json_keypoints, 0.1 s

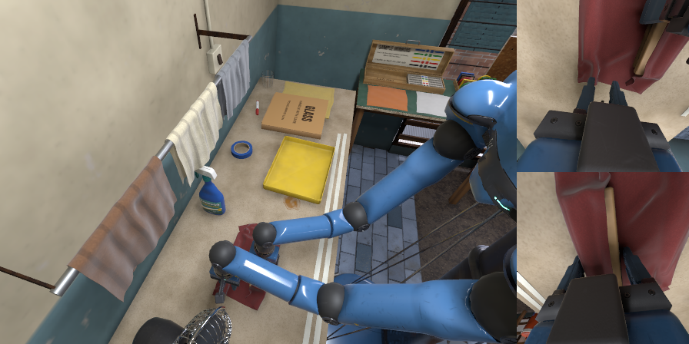R 545 42 858, 0 -1 -100, 100 -3 0, 73. L 636 157 904, 0 0 -100, -100 3 0, 30. Base. Camera 449 448 1845, 18 -64 -75, -97 -26 -1
{"right": {"points": [544.6, 42.5, 978.0, 498.4, 43.4, 858.0, 590.9, 40.4, 858.0]}, "left": {"points": [636.1, 156.8, 1024.1, 611.6, 157.8, 904.0, 661.3, 156.1, 904.2]}, "base": [0.0, 0.0, 0.000]}

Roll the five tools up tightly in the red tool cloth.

{"right": {"points": [546.7, 42.4, 977.6, 502.6, 43.2, 857.6, 591.1, 40.4, 857.7]}, "left": {"points": [636.4, 156.7, 1024.1, 611.7, 157.8, 904.1, 661.4, 156.0, 904.1]}, "base": [0.2, -0.1, 0.000]}
